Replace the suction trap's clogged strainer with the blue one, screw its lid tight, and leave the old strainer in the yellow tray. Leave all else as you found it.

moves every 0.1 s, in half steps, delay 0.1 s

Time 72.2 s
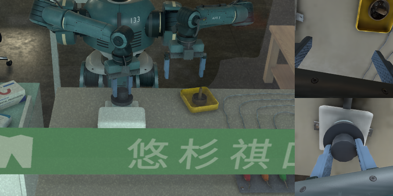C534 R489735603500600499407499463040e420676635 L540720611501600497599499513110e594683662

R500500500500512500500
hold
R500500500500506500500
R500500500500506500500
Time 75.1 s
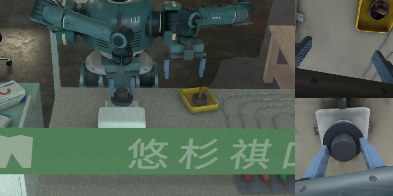C534 R489735603500600499402499478056e420675636 L540720611501600497599499513110e594683662

R498472501
R491448504
R478430509
R452426515
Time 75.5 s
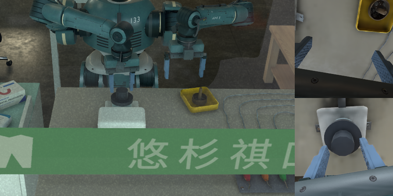C534 R488729604500600500402500478056e420673637 L540721611501600497599499513110e594683662

R429434524502500499540
R421444526502500499540
R426454526501500502540
R445470521501500502540
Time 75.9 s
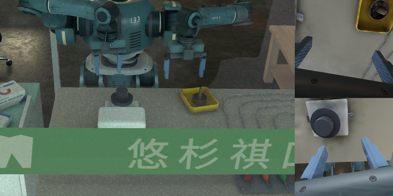C534 R475714608501600500402501478067e408668643 L540720611501600497599499513110e594683662

R466482513501500502534
R484492504
R496498500500500500500
hold
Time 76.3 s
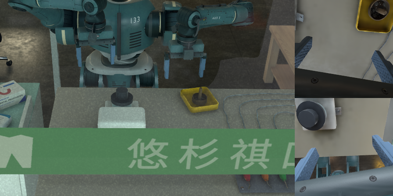C534 R466710611500600500402500478107e400667646 L540720611501600497599499513110e594683662

hold
R500500500
hold
hold
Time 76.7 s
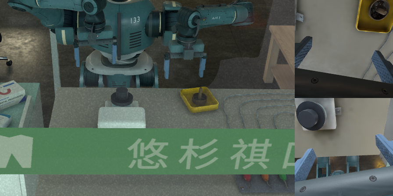C534 R466710611500600500402500478110e400667646 L540720611501600497599499513110e594683662

hold
hold
hold
hold
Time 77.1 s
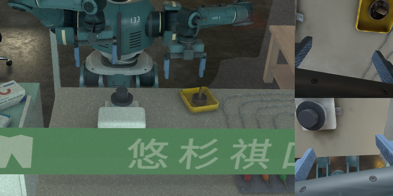C534 R466710611500600500402500478110e400667646 L540720611501600497599499513110e594683662

done
